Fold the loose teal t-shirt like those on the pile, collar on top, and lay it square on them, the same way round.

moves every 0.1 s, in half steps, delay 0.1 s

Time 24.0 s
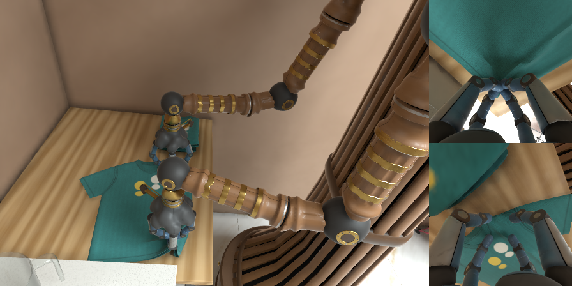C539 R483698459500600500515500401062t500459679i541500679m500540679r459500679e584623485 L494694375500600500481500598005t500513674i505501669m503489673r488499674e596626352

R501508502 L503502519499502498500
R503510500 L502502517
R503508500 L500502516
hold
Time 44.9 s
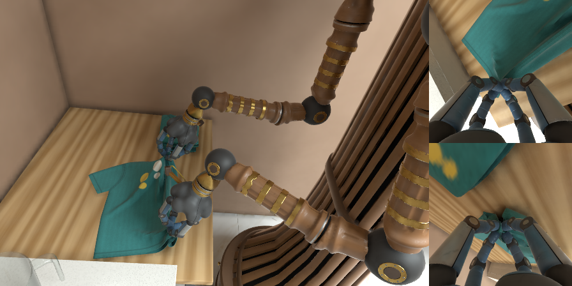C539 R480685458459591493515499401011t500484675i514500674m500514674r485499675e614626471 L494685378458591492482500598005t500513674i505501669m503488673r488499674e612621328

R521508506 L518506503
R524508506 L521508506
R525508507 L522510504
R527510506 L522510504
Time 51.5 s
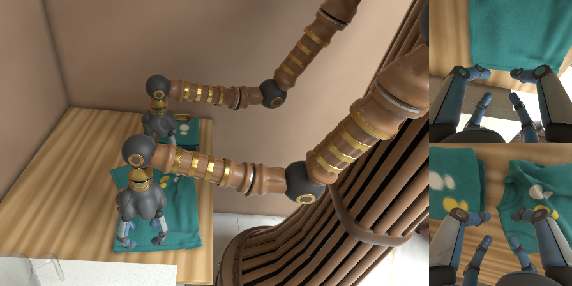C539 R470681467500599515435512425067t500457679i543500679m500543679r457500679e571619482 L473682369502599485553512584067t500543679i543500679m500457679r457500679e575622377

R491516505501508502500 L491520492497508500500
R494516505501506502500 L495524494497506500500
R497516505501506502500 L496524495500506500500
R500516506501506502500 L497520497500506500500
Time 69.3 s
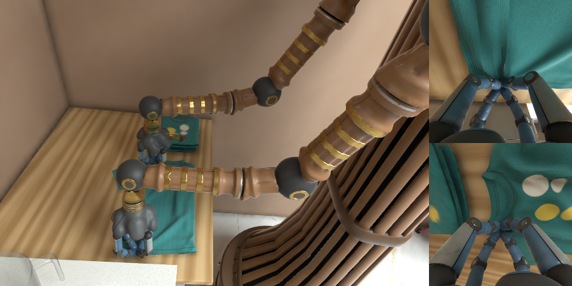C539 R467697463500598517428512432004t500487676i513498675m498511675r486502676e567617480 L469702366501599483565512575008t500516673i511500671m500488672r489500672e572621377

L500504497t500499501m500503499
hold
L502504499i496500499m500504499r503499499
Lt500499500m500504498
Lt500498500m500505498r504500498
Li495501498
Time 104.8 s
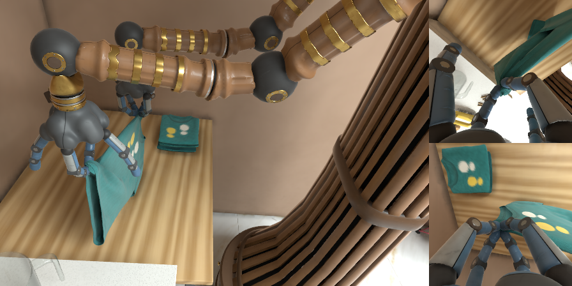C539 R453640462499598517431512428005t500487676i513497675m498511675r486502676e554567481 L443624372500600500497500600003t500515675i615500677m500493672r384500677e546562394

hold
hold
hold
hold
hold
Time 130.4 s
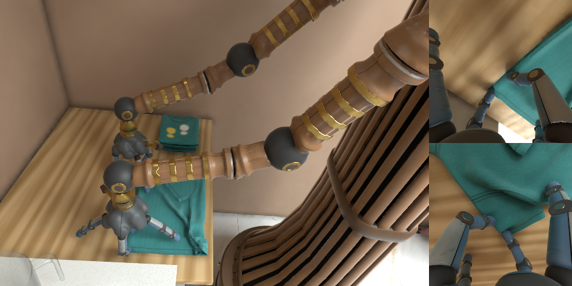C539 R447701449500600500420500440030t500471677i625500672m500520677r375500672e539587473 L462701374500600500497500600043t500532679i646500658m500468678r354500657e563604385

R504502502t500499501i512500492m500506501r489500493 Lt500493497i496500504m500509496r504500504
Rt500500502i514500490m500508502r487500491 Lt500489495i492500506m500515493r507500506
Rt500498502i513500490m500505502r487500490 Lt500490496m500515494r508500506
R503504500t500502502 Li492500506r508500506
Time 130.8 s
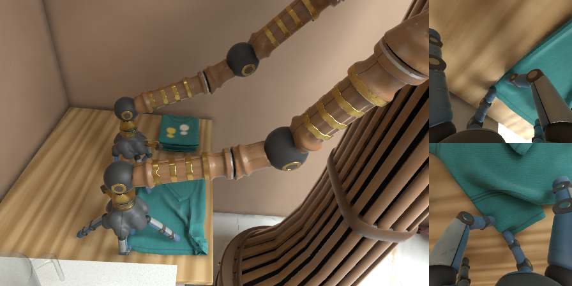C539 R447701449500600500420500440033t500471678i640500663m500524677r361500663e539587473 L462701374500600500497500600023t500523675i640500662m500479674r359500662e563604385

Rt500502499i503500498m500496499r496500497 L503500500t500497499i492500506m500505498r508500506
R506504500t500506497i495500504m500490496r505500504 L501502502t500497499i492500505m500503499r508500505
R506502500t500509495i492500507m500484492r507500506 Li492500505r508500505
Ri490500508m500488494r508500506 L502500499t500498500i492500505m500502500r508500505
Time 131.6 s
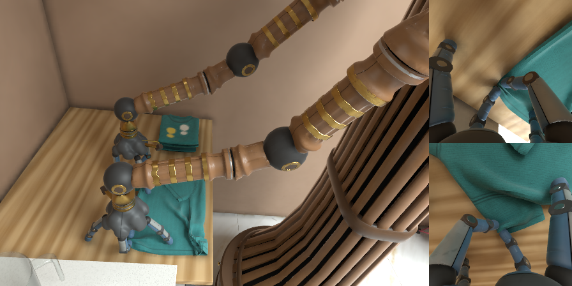C539 R447702449500600500420500440011t500481674i632500669m500511673r367500668e539587473 L462702374500600500497500600009t500516673i621500675m500488672r378500674e563604385

R503502500t500496503i496500502m500506504r506500504 Lt500504503i497500501m500494504r504500502
Rt500495503i500500499m500505503r504500502 L503504500t500505504i504500499m500494504r498500499
Rt500496503i503500497m500503502r498500499 Lt500504503i509500496m500496502r494500497
Rt500499501i501500499m500499500r499500499 Lt500502502i506500497m500500501r495500498
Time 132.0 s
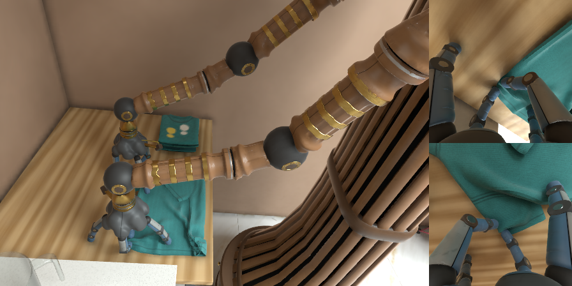C539 R447701449500600500420500440016t500480675i627500671m500515675r375500672e538586473 L462702374500600500497500600012t500516674i619500675m500484674r381500675e562604385

Ri497500502m500498499r501500500 Li501500499m500501500r499500500
R504502502t500503499i495500503m500493497 Lt500498500i498500501m500506498
Rt500506498i493500504m500490495r506500503 L503504500t500496499i496500502m500508496r504500502
Ri493500504m500491495r507500503 Li495500502m500508496r505500502
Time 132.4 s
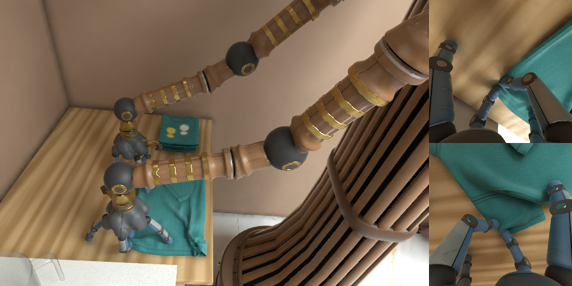C539 R447702449500600500420500440010t500482675i625500672m500511674r375500672e538586473 L462702374500600500497500600007t500514674i622500674m500487673r378500674e562604385

Rt500504499i493500503m500494497r507500504 Lt500497499i496500502
R504500499t500503499i494500503m500495498r505500503 Li497500502m500505498r504500502
L503504497i498500501r504500502
Rt500503499r502500501
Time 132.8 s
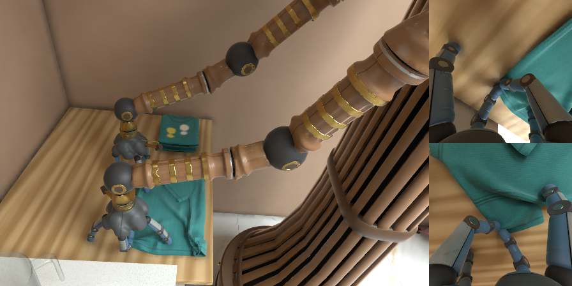C539 R447702449500600500420500440001t500486674i619500676m500507672r382500676e538586473 L462702374500600500497500600000t500511673i618500676m500491672r381500675e562604385

R504502502i497500501m500495498 Lt500498499m500504498
Rr501500500 Lt500497499
Rt500504499 L502506499
Rm500494497 Li499500501
R503504500t500504498 Lm500505498
Rt500504498m500493496
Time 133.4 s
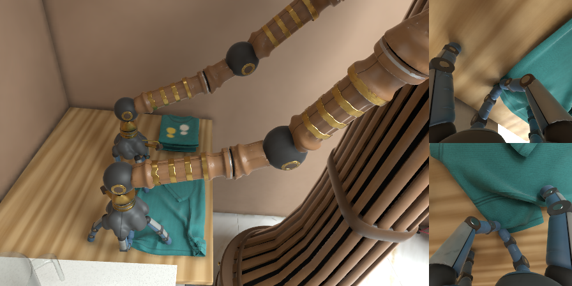C539 R447702449500600500420500440001t500486675i617500676m500507673r384500677e538586473 L462702374500600500497500600000t500511674i616500677m500492672r381500675e562604385

Lt500497499
R503502500t500505498
hold
Lm500506497
R503504500
L503506497t500496499
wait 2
L503506497t500496498m500507496
hold
R503496500 L503502497
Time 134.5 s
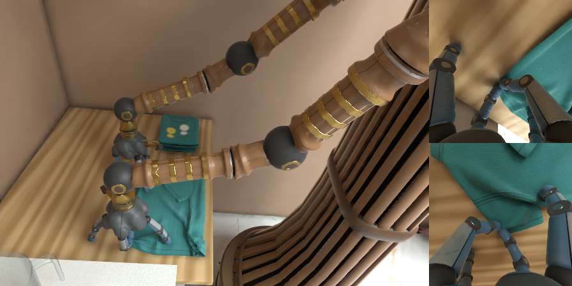C539 R447702449501600500420500440000t500487675i617500676m500507673r384500677e538586473 L462702374500600500497500600000t500510675i616500677m500491673r382500676e562604385

R506486500500500503500 L504494499
R507476499 L506486498
R510468499t500505497m500492496 L507480499t500495498
R511464501 L510476499
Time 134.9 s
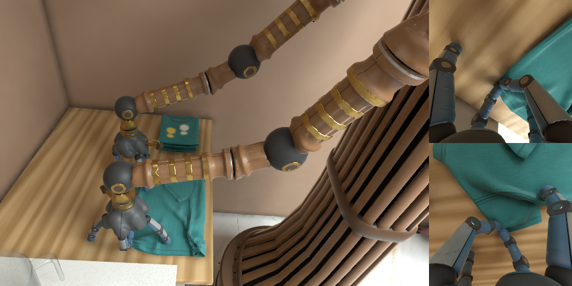C539 R447698449499600500420499440000t500487675i616500677m500507673r384500677e543591475 L462700374500600500497500600000t500511675i616500677m500492673r384500677e564605385

R514466501 L513476499t500495497
R518466500t500506497 L513478499t500495497m500507496
R520464498 L513480499
R526466499 L516480500
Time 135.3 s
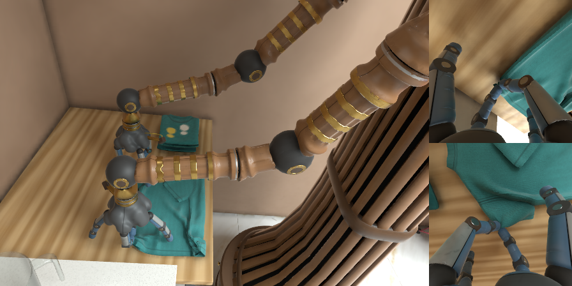C539 R450691449499600500420499440000t500486676i616500677m500506674r384500677e550595478 L464695374500600500497500600000t500510675i616500677m500492673r384500677e568606384

R531466499m500492495 L520480498
R538468501 L524482500
R544468499 L527484500
R548470500 L528484499
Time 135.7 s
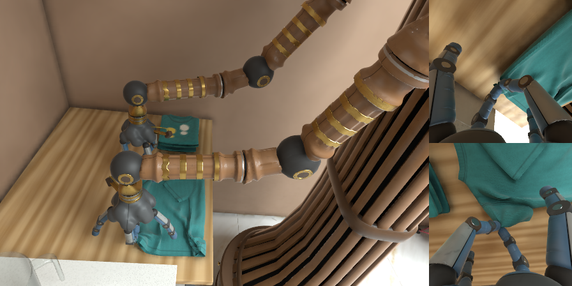C539 R457683449499600500420499440000t500486676i616500677m500506674r384500677e559601479 L468691374500600500497500600000t500510675i616500677m500492673r384500677e573609381

R548474500 L528486499
R548478500 L527488500
R547480499 L527490500
R544482501 L525492502
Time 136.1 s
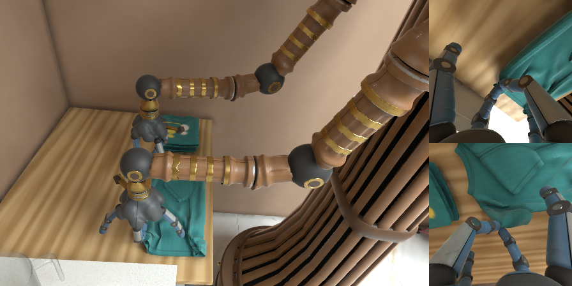C539 R467678449499600500420499440000t500486676i616500677m500506674r384500677e570606480 L474688374500600500497500600000t500510675i616500677m500492673r384500677e579611376

R540486500 L521494500
R526492499 L516496500
hold
hold
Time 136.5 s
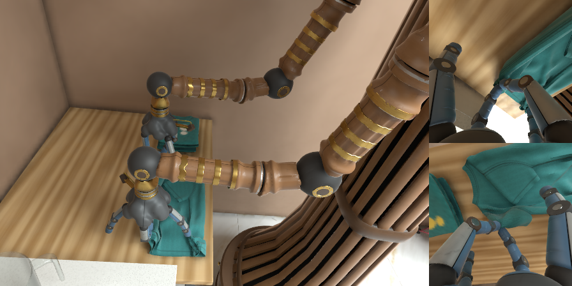C539 R474675448499600500420499440000t500486676i616500677m500506674r384500677e574608480 L478687374500600500497500600000t500510675i616500677m500492673r384500677e582612372

hold
hold
hold
hold
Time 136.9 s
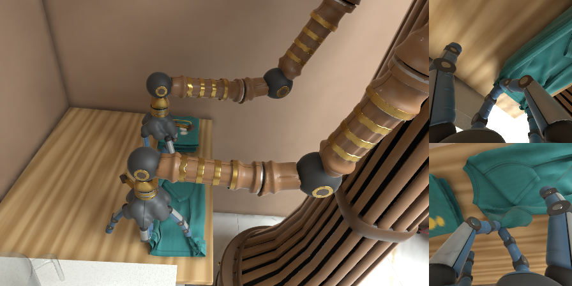C539 R474675449499600500420500440000t500486676i616500677m500506674r384500677e574607480 L477687374500600500497500600000t500510675i616500677m500492673r384500677e582612372

hold
hold
R501498502
R506498500 L503498500
R514500501 L507498502
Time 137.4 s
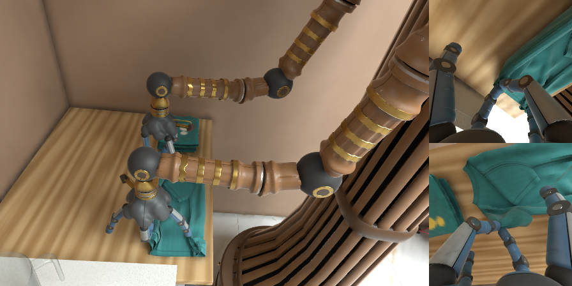C539 R474675449499600500420500440000t500486676i616500677m500506674r384500677e574608480 L477687374500600500497500600000t500510675i616500677m500492673r384500677e582612372

R521502500 L513500502
R525502502 L516500500
R527504500 L516502500
R530506501 L515502502
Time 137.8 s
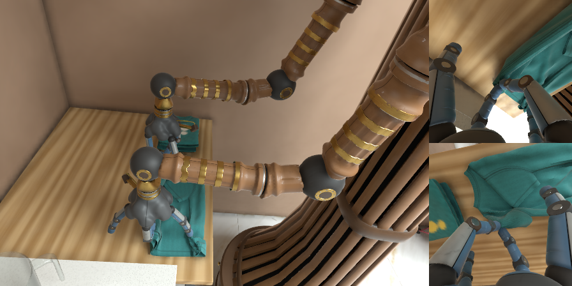C539 R478676449499600500420499440000t500486676i616500677m500506674r384500677e579609479 L480687374500600500497500600000t500510675i616500677m500492673r384500677e584612369

R533508501 L517502501
R533510501 L520504501
R535514501 L521506503
R535514501 L520506501
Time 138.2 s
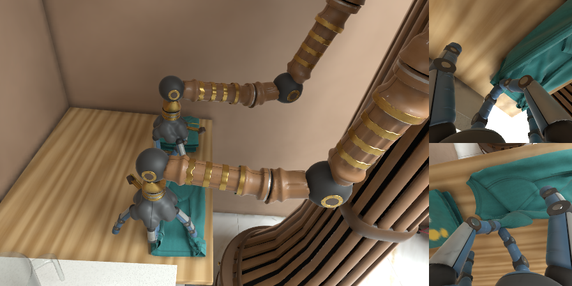C539 R485678449499600500420499440000t500486676i616500677m500506674r384500677e587611478 L483689374500600500497500600000t500510675i616500677m500492673r384500677e588613364

R537516500 L520504501
R537518500502500499500 L520506501
R534520499 L520508501
R534522499 L520510501
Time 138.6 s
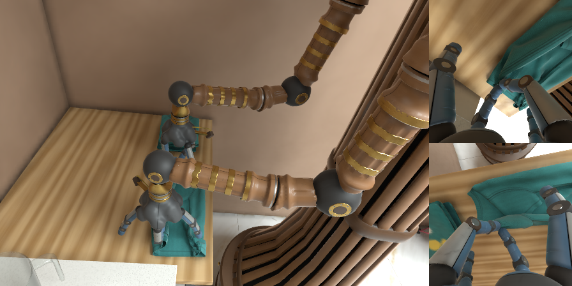C539 R492682449500600500420500440000t500486676i616500677m500506674r384500677e594613477 L487690375500600500497500600000t500510675i616500677m500492673r384500677e591614359

R531524499 L518510503
R531526499 L518510503
R530526501 L517510504
R527524500 L517510501
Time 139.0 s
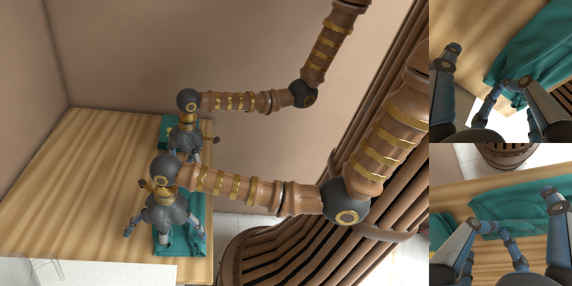C539 R499688448500600500420500440000t500486676i616500677m500506674r384500677e600613476 L491693375500600500497500600000t500510675i616500677m500492673r384500677e593614354

R523522501 L516510500
R520520501 L513508502
R516516500 L510506502
hold
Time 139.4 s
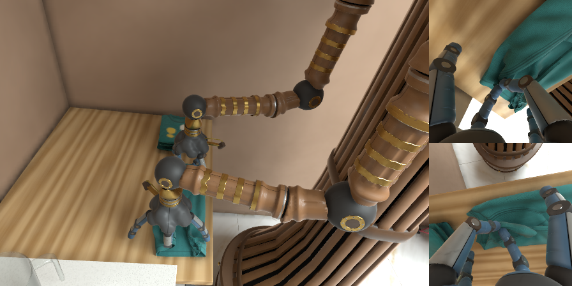C539 R503693448500600500420500440000t500486676i616500677m500506674r384500677e604614476 L493695375500600500497500600000t500510675i616500677m500492673r384500677e594614351

R503500500
hold
hold
R504504499 L503502500
R507510496 L504504499
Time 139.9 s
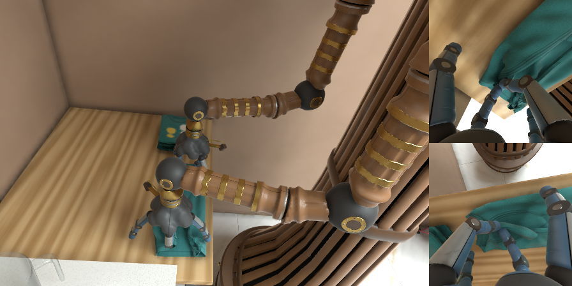C539 R504693448500600500420500440000t500486676i616500677m500506674r384500677e604614476 L493695375500600500497500600000t500510675i616500677m500492673r384500677e594614351

R509512498 L504504499
R507510499498498501500 L504502499
R506508498
R506504498 L503500500
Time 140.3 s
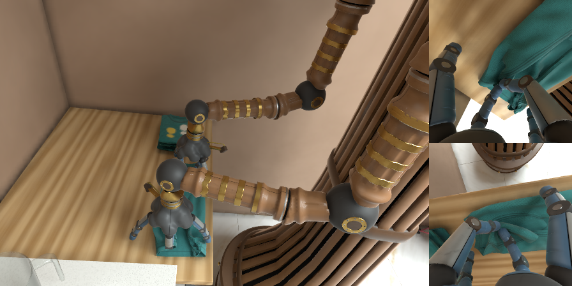C539 R505696448500600500420500440000t500486676i616500677m500506674r384500677e605614476 L494696375500600500497500600000t500510675i616500677m500492673r384500677e595614351

hold
hold
Rt500504498i508500497m500497498r492500496 L503498500t500498499i508500496m500503499r492500496
Rt500498501i520500489m500507502r480500489 Lt500505502i520500488m500494503r483500491
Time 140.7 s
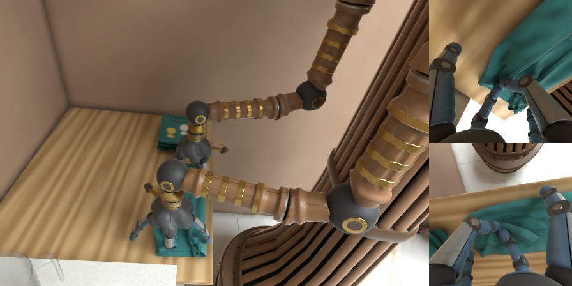C539 R505696447500600500420500440000t500486676i618500676m500506674r383500676e605614476 L494696375500600500497500600000t500510675i617500677m500492673r383500676e595614350

Rt500492503i527500483m500516505r478500487 Lt500512503i521500487m500486505r478500487
Rt500490503i522500484m500517505r480500487 L503498500t500512503i516500489m500484505r481500487
Rt500493502i512500490m500512503r487500489 Li513500490m500489503r486500489
Rm500505501r492500493 Li510500492r491500492
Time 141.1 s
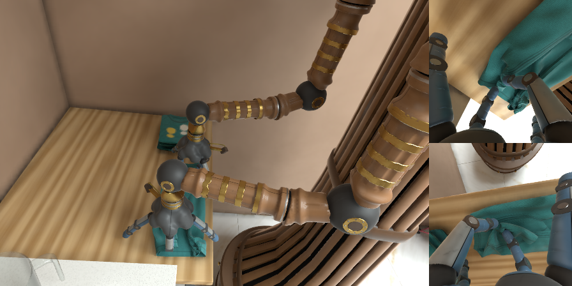C539 R505696447500600500420500440025t500477679i643500660m500522678r358500661e605614476 L494696375500600500497500600024t500522679i639500663m500478678r359500662e595614350

Ri504500496m500501500 Lr495500496
Rt500497500i503500497m500503500 Lt500503500m500497500
R503498500t500496500i503500497m500504500 Lt500504500m500496500
Rt500497500
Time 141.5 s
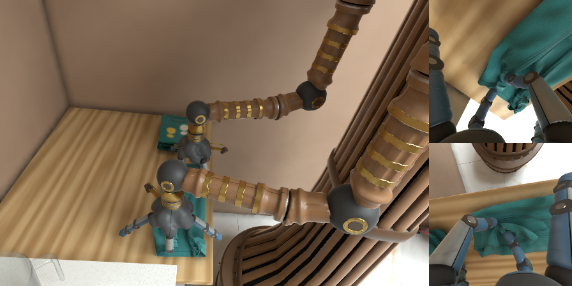C539 R505696447500600500420500440031t500475679i641500662m500525678r354500657e605614476 L494696375500600500497500600031t500525679i646500657m500475678r354500657e595614350

Ri503500497
Rt500497500i503500497m500503501 Lt500503500m500497500
Ri503500497m500503500 L503496500t500503500m500497500
R503498500i503500497
Rt500499500i503500497m500502500
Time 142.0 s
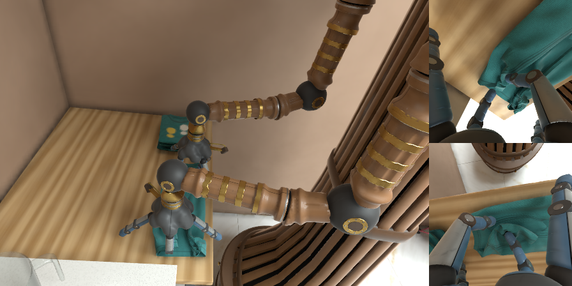C539 R505696447500600500420500440038t500471679i638500664m500528679r354500657e606614475 L494696375500600500497500600038t500529679i646500657m500471678r354500658e595614350

Rt500499500i504500496m500502500 L501498502t500501500m500498500
R502494499t500499500 L501494502t500501500
R502488499t500498500i506500495m500502500 L501488502t500502500
R503482497 L501482504
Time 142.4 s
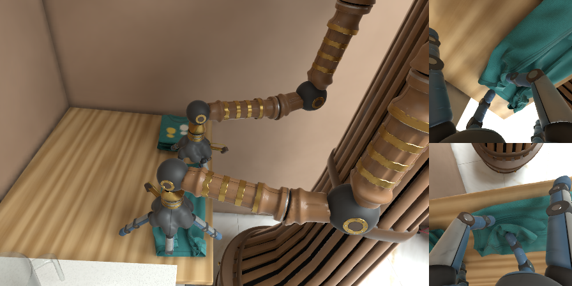C539 R505695447499600500420499440042t500469679i637500665m500531679r354500657e606614475 L494695375500600500497500600042t500531679i646500657m500469679r354500658e595614350

R504476499t500498500m500502500 L500478506t500502500m500499500
R503470497i505500496 L497474505
R503466497t500499500i505500496 L498470504m500498500
R502462496t500499500i505500496m500501500 L497464505t500501500
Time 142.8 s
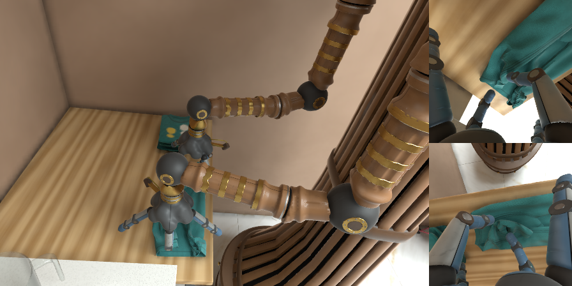C539 R506689446499600500420499440045t500468679i641500662m500532679r354500657e607614475 L493690376500600500497500600045t500532679i646500657m500468679r354500658e595614351

R502460496t500498500i505500496m500502500 L497460505t500502500m500498500
R502456496 L495458507
R505452496 L497456508499500498500m500498500
R503452495t500499500 L497454508
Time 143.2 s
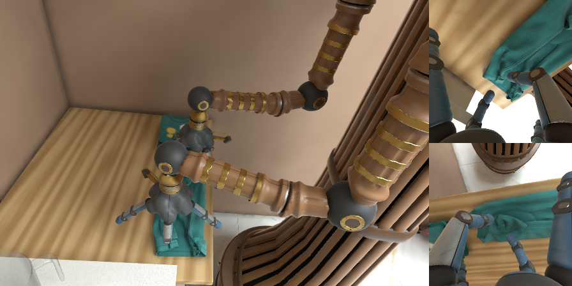C539 R506679445499600500420499439049t500466679i644500659m500534679r354500657e607614475 L492681377500600500497500600048t500534679i646500657m500466679r354500658e594614353

R503454495i502500498 L497456508
R503470497 L498472504
hold
hold
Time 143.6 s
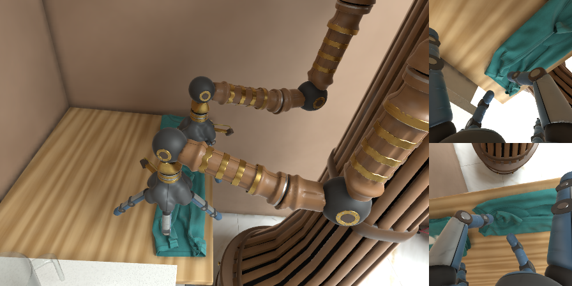C539 R506673444499600500420499440050t500465679i644500660m500534679r354500657e606614475 L492675378500600500497500600049t500534679i646500657m500465679r354500658e593614355

Ri503500497
hold
hold
R487508501499496498500t500501500 L502494499500502500500
R474516501499490498500i502500498 L500488497500504500500
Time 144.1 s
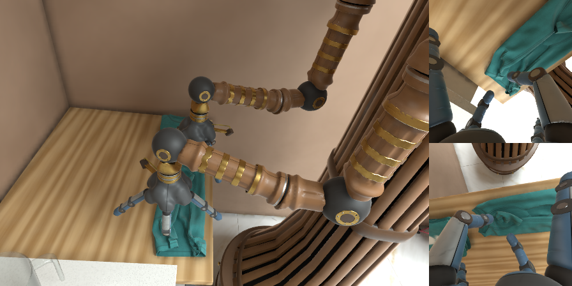C539 R505674444500600500421500439049t500465679i644500660m500534679r354500657e604614475 L492674378501600500497500600049t500534679i646500657m500465679r354500658e593614356

R470518502500488500500t500504498i501500499m500495498r502500502 L499488496500504500500
R472518501500488500500t500501500i503500498m500499500r499500500 L499488496500504500500
R476520500500486500500t500503499i502500498m500496499r501500501 L500486494500504500500m500501500
R476520500501486502500t500500501i503500497m500501501r500500499 L500484494500504500500
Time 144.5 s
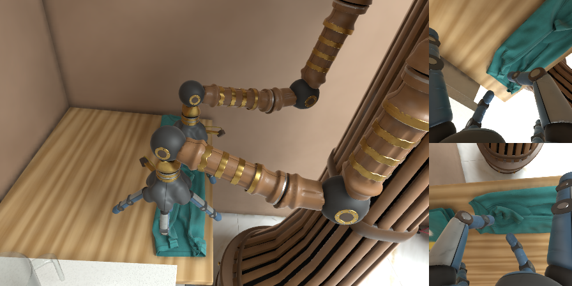C539 R499679444501600500428501431045t500468678i644500659m500532678r354500658e597613476 L491672377501600500501500600049t500534679i646500657m500465679r354500658e592614356

R480520499500488503500t500502499i501500499m500497499r501500501 L501484492500506500500
R482518500498488501500t500500501i501500499m500501501r497500497 L501484492500506500500
R486520499500488500500t500502499i499500501m500497499r497500497 L501484492500506500500t500497499i499500501m500505498r501500501
R487522498500488500500t500505498i494500505m500492497r501500501 L498484491498506501500t500499500i500499500m500501500r500500499
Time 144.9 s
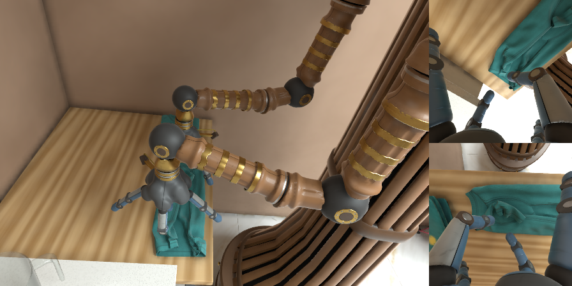C539 R494684444501600500434501424043t500469678i645500658m500531678r357500661e593612477 L490669375501600500505500600047t500534678i646500657m500467678r354500658e592614357

R489522499498490501500t500499501i501500499m500501501r495500496 L499484490498506501500t500497499i498500502m500505499r501500501
R492522499498492501500i502500498r495500496 L501484489500506500500t500500501i501500500m500499501r499500499
R493526498500494500500 L499486487500506500500t500498499i499500501m500503499r498500498
R495528497501494502500t500499500 L499488487500506500500t500500501i501500499m500499501r498500498
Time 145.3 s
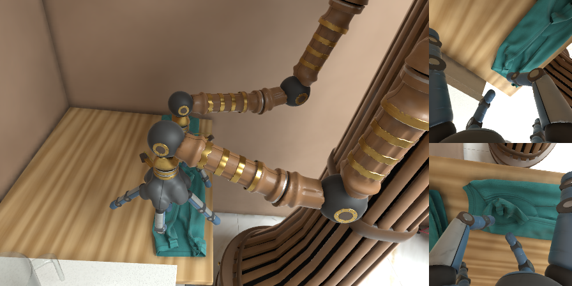C539 R492689444501600500440501420043t500468679i645500658m500531679r355500658e590612477 L490665372500600500510500600043t500532678i646500658m500469678r356500660e591614357

R495526497500494503500 L501490486500506500500t500498499i499500500m500503499
R497524497498496501500 L501490486500508500500t500495498i499500501m500507497r501500500
R499516496500496500500 L500492484500508500500t500500501i504500496m500499501r496500496
R502510496500496500500 L501494483500508500500t500502501i505500496
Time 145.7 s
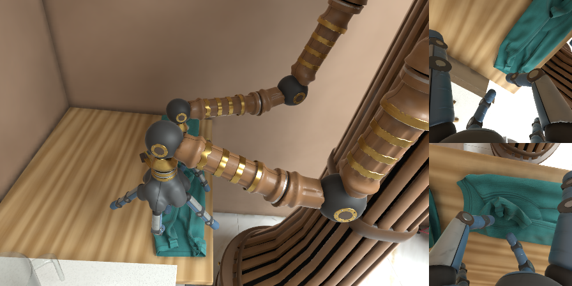C539 R490695443501600500443501418044t500468679i646500657m500532679r354500658e588611477 L489664369500600500516500599036t500529677i642500661m500473677r360500663e591614358

R509506495 L501494483500508500500r497500497
R516504491 L501492483500508500500r497500497
R520504490 L501492483498508501500
R523502490 L500494482498510501500r494500494
